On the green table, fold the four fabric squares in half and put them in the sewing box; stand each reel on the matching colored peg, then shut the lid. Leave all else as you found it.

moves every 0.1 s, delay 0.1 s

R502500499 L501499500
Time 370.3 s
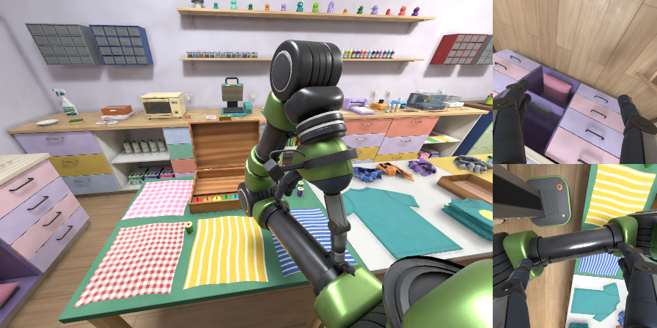C532 R529562302500600500465500594126t500425646i512574647m488574647e512587344 L298671286456588519527533410126t500575645i512426647m488426647e390643251 E479532

R501498499 L501497500
R501494499e500496500 L501493499e500494501
R501488499e500490500 L501487499e500488500
R502482499e501484500 L501480499e500481500
R502477499e501478500 L501475499e499477501
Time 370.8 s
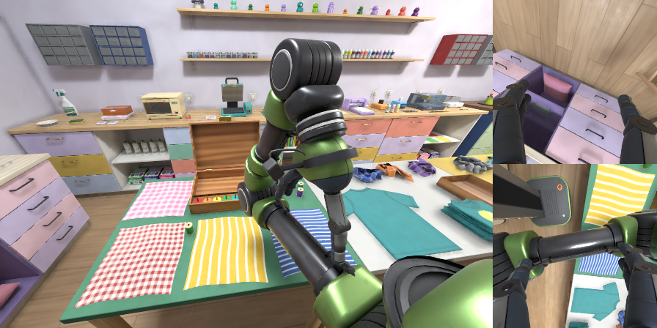C532 R529561302500600500465500594126t500425646i512574647m488574647e512586344 L298671285456588519527533410126t500575645i512426647m488426647e390642251 E479532

R502471500e500473501 L501470500e498474501
R501471500e500473500 L501470500e498474501
R501473499e500475500 L501472500e499474501
R501476499e500478500 L501475499e500475501
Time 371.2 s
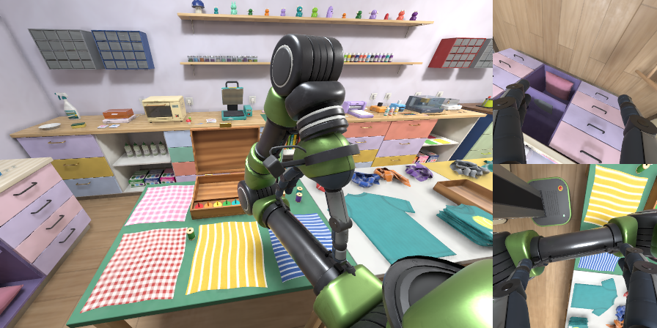C532 R529560302500600500465500594126t500425646i512574647m488574647e511584344 L298669286456588519527533410126t500575645i512426647m488426647e390641251 E479532

R502476499e500477500 L501475499e500475501
R502475499e501477500 L501474499e500475501
R502475499e500476500 L501473500e500475501
R502476499e500478500 L501474500e500475501
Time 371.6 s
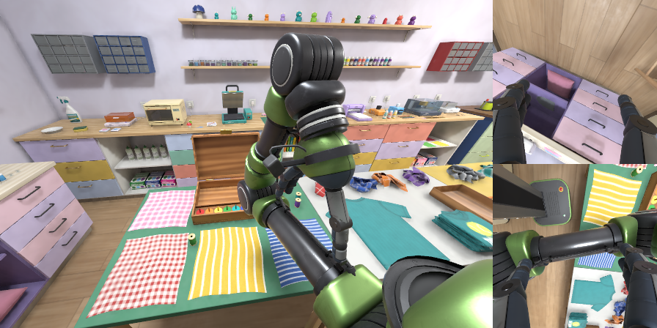C532 R529560302500600500465500594126t500425646i512574647m488574647e511584344 L298669285456588519527533410126t500575645i512426647m488426647e390641251 E479532

R501476499e500478500 L501475500e500475501
R501477500e500479500 L501476499e500475500
R501476500e500478500 L501476499e500475500
R502476499e501478500 L501475499e500475500
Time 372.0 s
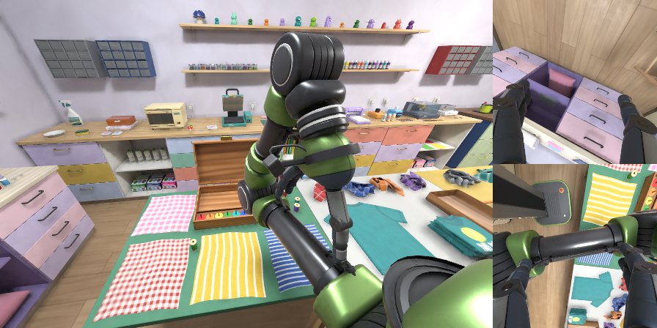C532 R529560302500600500465500594126t500425646i512574647m488574647e511584344 L298669286456588519527533410126t500575645i512426647m488426647e390641251 E479532

R502475499e500477500 L501474499e500475501
R502475499e500477500 L502473500e500475501
R502476499e500477500 L502474500e500475501
R502476499e500478500 L501475500e500475501
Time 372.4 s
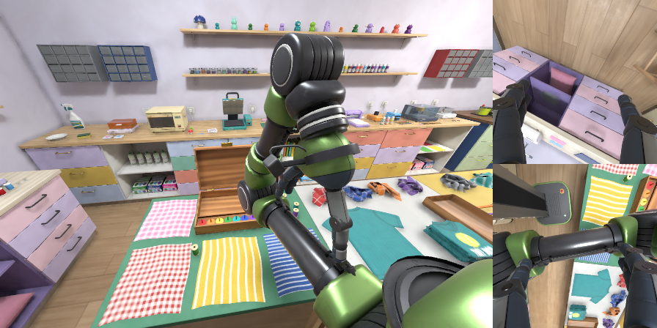C532 R529560302500600500465500594126t500425646i512574647m488574647e512584344 L298669286456588519527533410126t500575645i512426647m488426647e390641251 E479532

R502477499e500478500 L501476499e500475501
R501478499e500480499 L501477499e500476500
R501483499e500485499 L501482499e501477500
R502489499 L501488499e501484500
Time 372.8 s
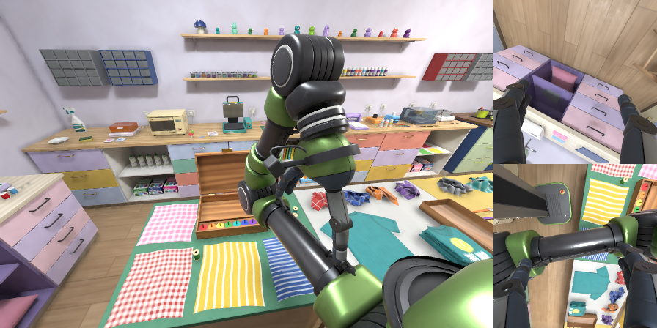C532 R529561302500600500465500594126t500425646i512574647m488574647e511585344 L298670285456588519527533410126t500575645i512426647m488426647e390641251 E479532

R502495500
hold
hold
hold
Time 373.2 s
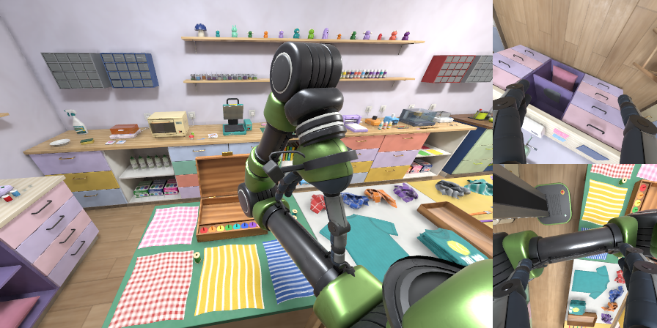C532 R529562302500600500465500594126t500425646i512574647m488574647e512588344 L298671285456588519527533410126t500575645i512426647m488426647e390643251 E479532

hold
hold
B500500492
B500500475
B500500458
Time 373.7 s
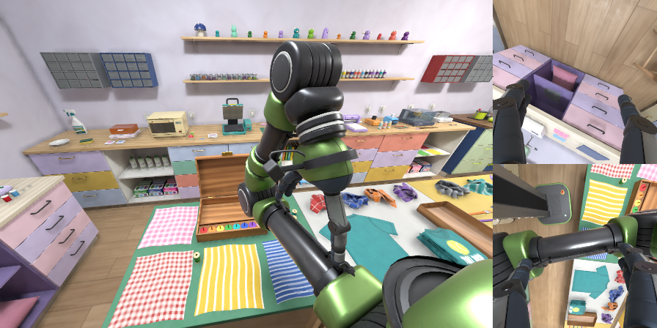C532 R529562302500600500465500594126t500425646i512574647m488574647e512587344 L298671285456588519527533410126t500575645i512426647m488426647e390643251 E479532

B500500448
B500500446
B500500452
B500500467
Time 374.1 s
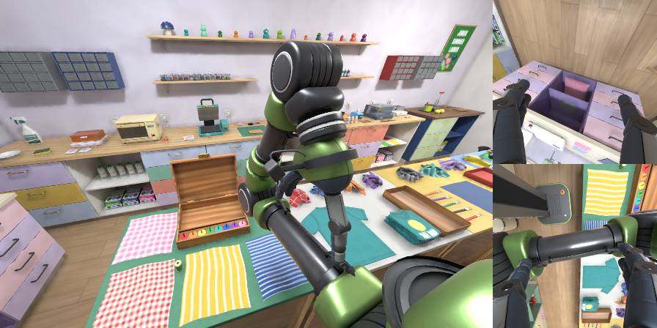C532 R529562302500600500465500594126t500425646i512574647m488574647e514587343 L298671285456588519527533410126t500575645i512426647m488426647e390643252 E479532

B500500486
hold
hold
hold
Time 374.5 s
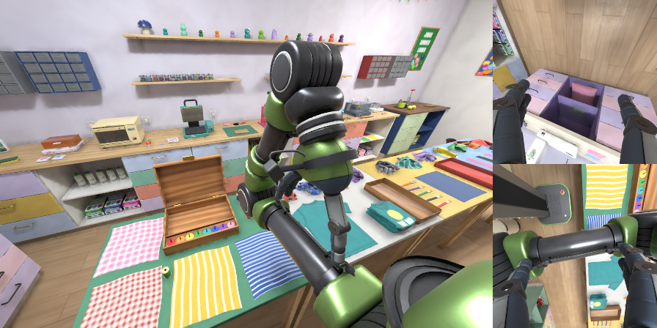C532 R529562302500600500465500594126t500425646i512574647m488574647e512587344 L298671285456588519527533410126t500575645i512426647m488426647e390643251 E479532

hold
hold
E508509
L501499499 E528532
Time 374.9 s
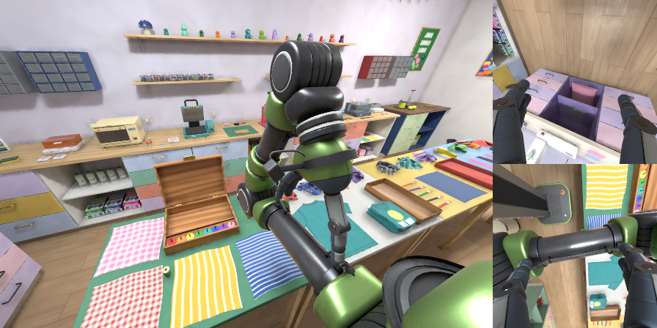C532 R529562302500600500465500594126t500425646i512574647m488574647e512587344 L298671286456588519527533410126t500575645i512426647m488426647e390643251 E479532

E554561
E572581
E571580
E550558
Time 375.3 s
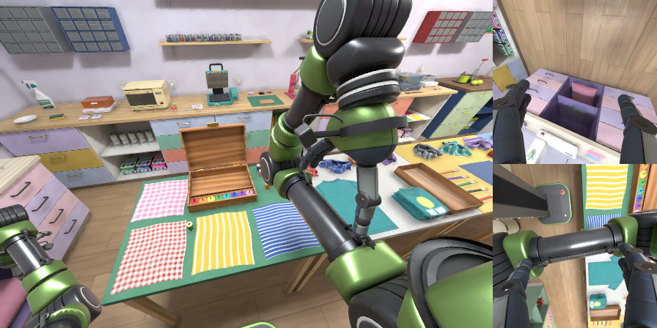C546 R545557296500600500487500599126t500425646i512574647m488574647e538582340 L316666332462588529506533406126t500575645i512426647m488426647e398637277 E492546

hold
hold
hold
hold
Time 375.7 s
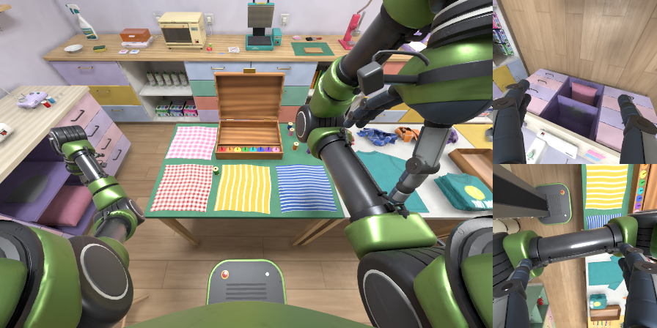C555 R553554291500600500500500600126t500425646i512574647m488574647e552579336 L331663357466588534493533406126t500575645i512426647m488426647e405635292 E500555

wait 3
R501500498
R500500497498501500500
R499501495495503500500
R498501492492506500500
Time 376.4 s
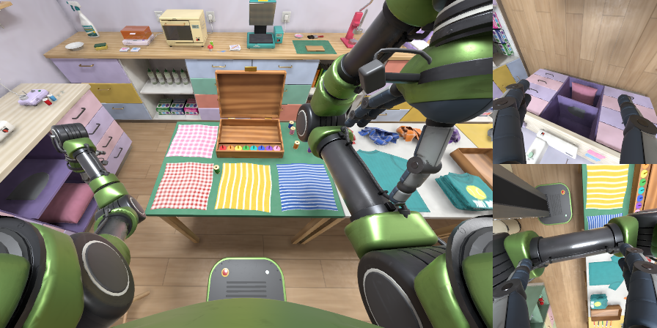C555 R553554291500600497502503600126t500425646i512574647m488574647e552580336 L331663357466588534493533406126t500575645i512426647m488426647e405635292 E500555

R496501490488508500500
R494500488485510501500
R492499486482512501500
R490498484479513501500
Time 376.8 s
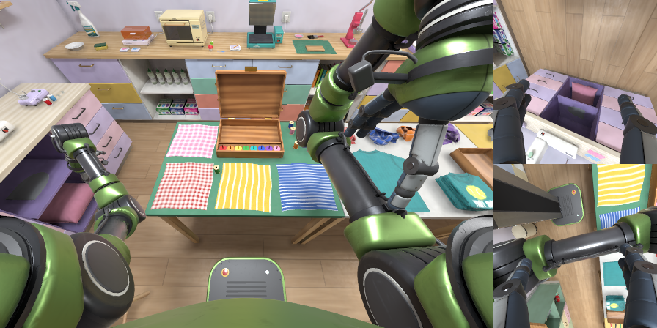C555 R550554287499598483512517598126t500425646i512574647m488574647e552584335 L331663357466588534493533406126t500575645i512426647m488426647e405634292 E500555

R488496484476512502500
R487494484474507507500
R488493484474501513500
R490492484475495521500
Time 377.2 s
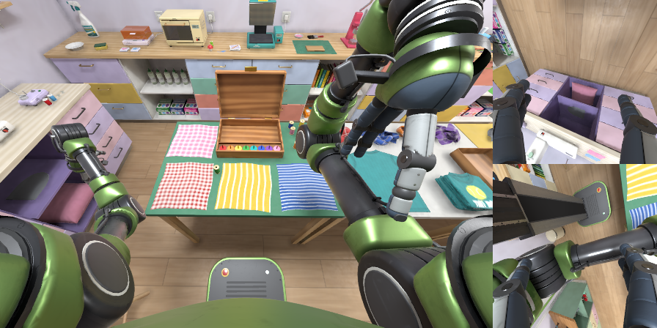C555 R545552280488586451520550584126t500425646i512574647m488574647e555598332 L331663357466588534493533406126t500575645i512426647m488426647e405634292 E500555

R492489483474492527500
R494484485473492532500
R495478488471495535500
R496473494469498536500
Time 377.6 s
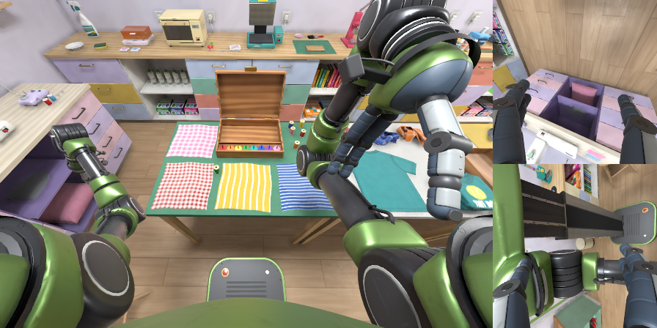C555 R541546275466556425488577563126t500425646i512574647m488574647e558614324 L331663357466588534493533406126t500575645i512426647m488426647e405634292 E500555

R498468501467502538500
R501464511465507538500
R503462523462513538500
R507464536460518537500
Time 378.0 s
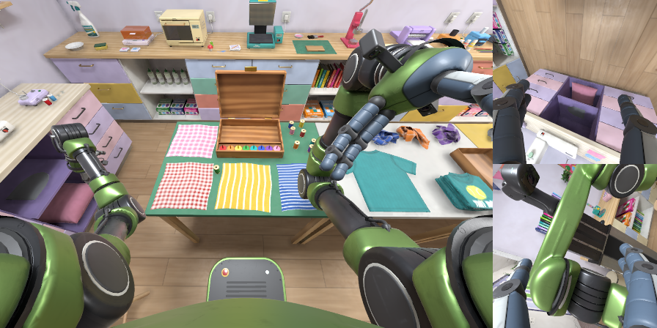C555 R540531278446499416451582530126t500425646i512574647m488574647e561631311 L331663357466588534493533406126t500575645i512426647m488426647e405634292 E500555

R510469549458522534500
R513478562456527531500
R515490574453530527500
R513504580450529520500
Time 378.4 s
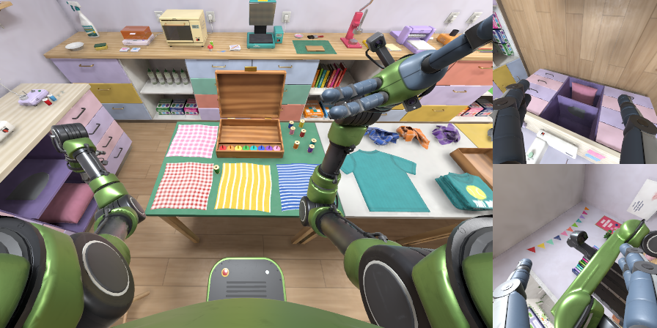C555 R543521297438443446428569510126t500425646i512574647m488574647e562643297 L331663357466588534493533406126t500575645i512426647m488426647e405634293 E500555

R503519578448522512500
R487534571448513505500
R471549563449507498500
R457565553450503490500
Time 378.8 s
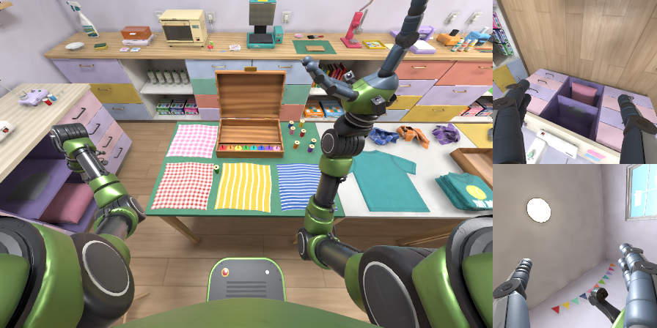C555 R543529327442419509419557488126t500425646i512574647m488574647e559655274 L331663357466588534493533406126t500575645i512426647m488426647e405634293 E500555

R447579542452500483500
R440591533454497477500
R436600530456494473500
R438605529457490472500
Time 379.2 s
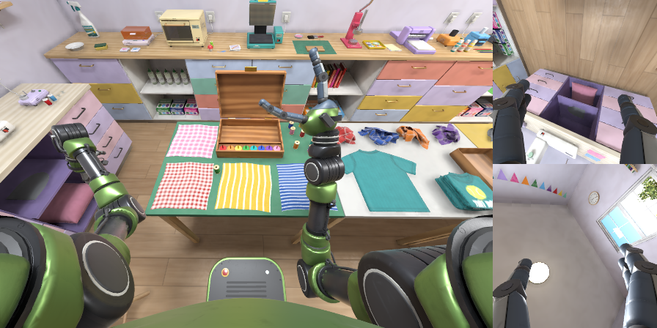C555 R524559345428452550431555454126t500425646i512574647m488574647e557659252 L331663358466588534493533406126t500575645i512426647m488426647e405634293 E500555

R445607526459489473500
R453606518460488475500
R460605505462487475500
R467601492463486475500
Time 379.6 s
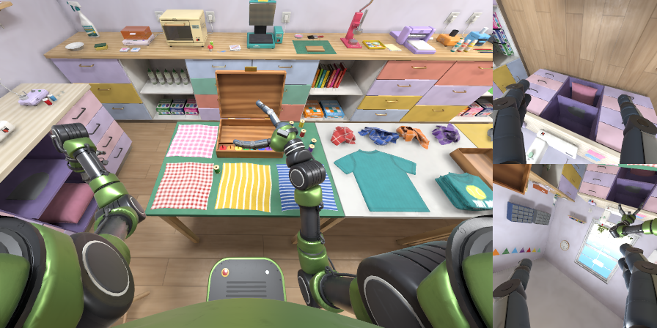C555 R502605354413512548459538417126t500425646i512574647m488574647e557660246 L331663358466588534493533406126t500575645i512426647m488426647e405634293 E500555

R473596480465485476500
R480590471467485477500
R487582465469485477500
R498569467475486474500
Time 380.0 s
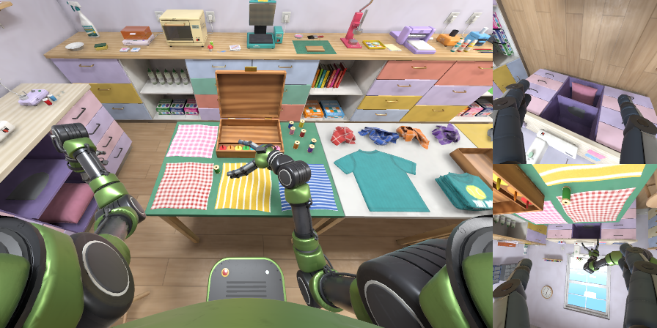C555 R493636346415547522480511403126t500425646i512574647m488574647e557660247 L331663358466588534493533406126t500575645i512426647m488426647e405634293 E500555

R513551479484489469500
R529531495494492464500
R541514507501495463500
R545502511503497464500
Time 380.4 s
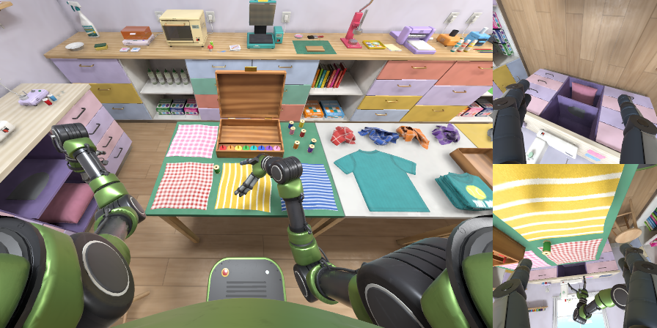C555 R502655340444582502494498400126t500425646i512574647m488574647e554659254 L331663358466588534493533406126t500575645i512426647m488426647e405634293 E500555

R544495510503498468500
R541490508501499472500
R537487505500500476500
R532486502499501479500
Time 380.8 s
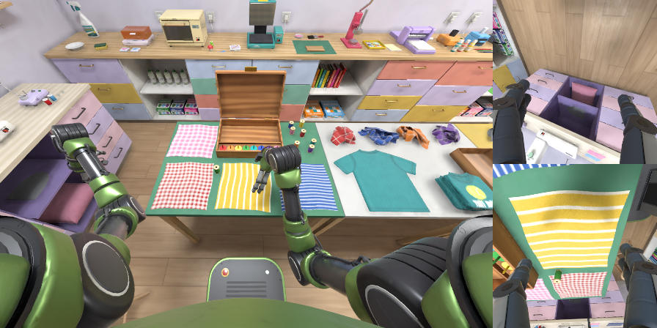C555 R518653343477597502496502400126t500425646i512574647m488574647e551657263 L331663358466588534493533406126t500575645i512426647m488426647e405634293 E500555

R527487500499501483500
R522488499499501486500
R518490498499501489500
R513492498499501492500
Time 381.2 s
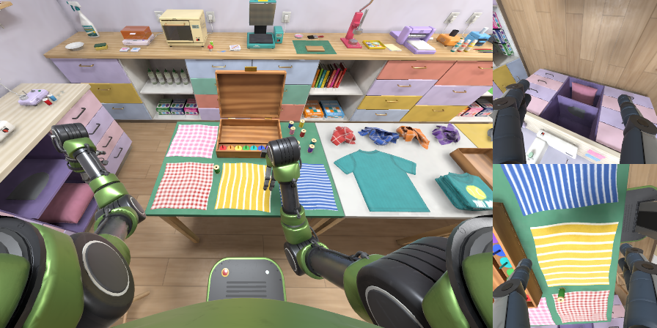C555 R527649343496600501495501400126t500425646i512574647m488574647e548656269 L331663357466588534493533406126t500575645i512426647m488426647e405634293 E500555

R509495498499501495500
hold
hold
hold
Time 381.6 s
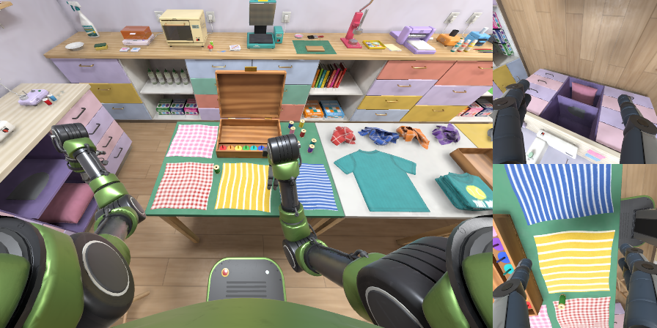C555 R529648343500600500494500400126t500425646i512574647m488574647e548655270 L331663357466588534493533406126t500575645i512426647m488426647e405634293 E500555

hold
hold
hold
R502499498
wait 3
L506498502500502500500t500494500i500506500m500506500
L512498505500506499500t500488500i500512500m500512500
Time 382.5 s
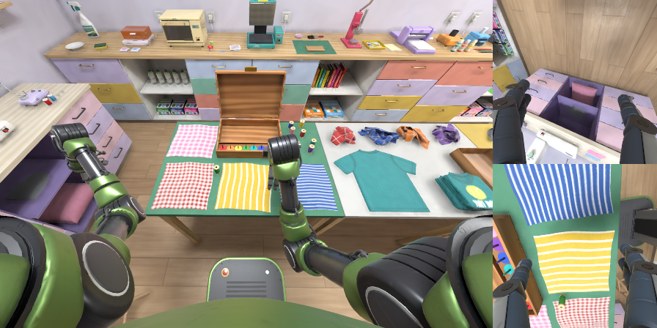C555 R529648343500600500494500400126t500425646i512574647m488574647e548656270 L332663358466588534493533406126t500575645i512426647m488426647e405635293 E500555

L524497512500511499500t500488500i500512500m500512500
L533497517500516498500t500489500i500511500m500511500
L539497521500518498500t500489500i500511500m500511500
L540496521500519498500t500489500i500511500m500511500
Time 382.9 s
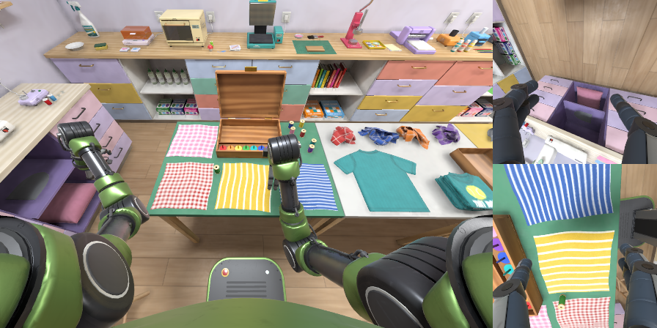C555 R529648343500600500494500400126t500425646i512574647m488574647e548656270 L339662362471588537482533407106t500562646i512439647m488439647e408636293 E500555

L541496521499520498500t500489500i500511500m500511500
L541496519499520498500t500489500i500511500m500511500
L542496517499520498500t500499500i500500499m500500499
L543496515500520499500t500491500i500507500m500507500
